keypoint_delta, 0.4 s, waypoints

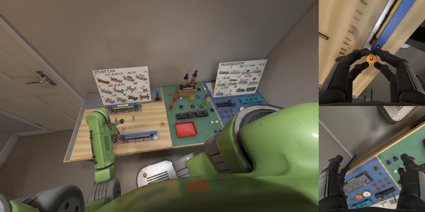R 517 613 170, 0 100 0, -90 0 44, 126, tips 18 -74 147, 18 74 147, -18 74 147, -18 -74 147. L -281 691 216, 0 100 0, 60 0 -80, 12, tips 19 14 147, 18 -14 146, -18 -14 146, -18 13 147. Base. Camera 791, 0 84 55, 100 0 0

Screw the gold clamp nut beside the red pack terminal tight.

R500500500 L499503500505500513498499489t500495500i500505500m500505500r500495500 B500500500
